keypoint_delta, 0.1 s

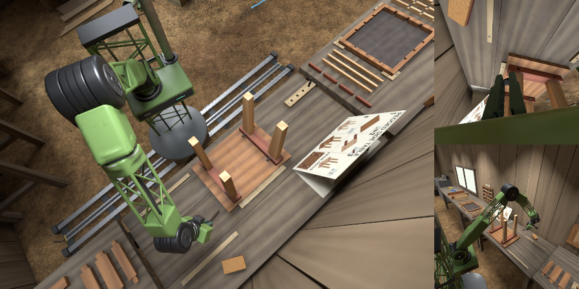R -150 941 43, 30 93 20, -89 20 41, 10. Base. Camera 1157, -12 92 37, 99 13 0

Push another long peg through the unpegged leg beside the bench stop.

R485542501507488528527484523 B500500500
